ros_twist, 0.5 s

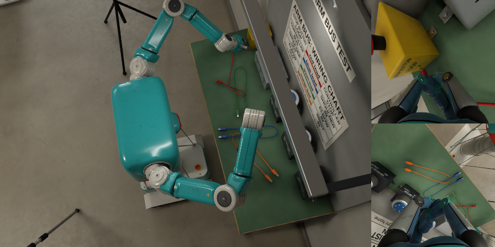R 438 -202 279, 0 0 -100, 0 100 0, 20, tips 0 8 111, -17 0 76, 0 41 123, 12 0 97. L 583 383 33, 57 30 -76, 14 -95 -27, 8, tips 0 -7 112, -17 0 76, 0 -28 123, 12 0 98. Base. Camera 258 -585 1577, -4 37 -93, 97 -21 -12

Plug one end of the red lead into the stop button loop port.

right_twist: {linear: {x: 0.000, y: 0.000, z: 0.000}, angular: {x: 0.00, y: 0.00, z: 0.00}}
right_gripper: {position: 0.005}
right_thumb: {thumb_x: 0.000, thumb_y: 0.001, thumb_z: 0.002}
right_index: {index_x: 0.000, index_y: 0.000, index_z: 0.000}
right_middle: {middle_x: 0.000, middle_y: 0.000, middle_z: 0.000}
right_ring: {ring_x: 0.000, ring_y: 0.000, ring_z: 0.000}
left_twist: {linear: {x: 0.011, y: 0.002, z: 0.000}, angular: {x: 0.01, y: 0.04, z: 0.02}}
left_gripper: {position: 0.000}
left_thumb: {thumb_x: 0.000, thumb_y: 0.000, thumb_z: 0.000}
left_index: {index_x: 0.000, index_y: 0.000, index_z: 0.000}
left_middle: {middle_x: 0.000, middle_y: 0.000, middle_z: 0.000}
left_ring: {ring_x: 0.000, ring_y: 0.000, ring_z: 0.000}
cmd_vel: {linear: {x: 0.000, y: 0.000}, angular: {z: 0.000}}
